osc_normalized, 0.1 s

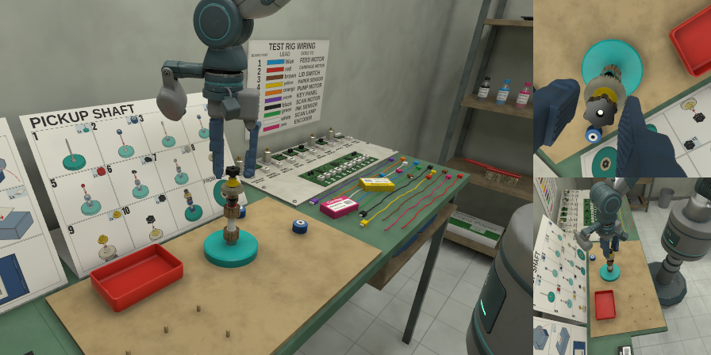R 638 142 986, 0 0 -100, 88 47 0, 38. Base. Camera 283 630 1248, 43 -80 -41, -87 -50 6

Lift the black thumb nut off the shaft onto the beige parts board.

[0.000, -0.024, 0.001, 0.005, -0.002, -0.353, 0.15, 0.000, 0.000, 0.000]
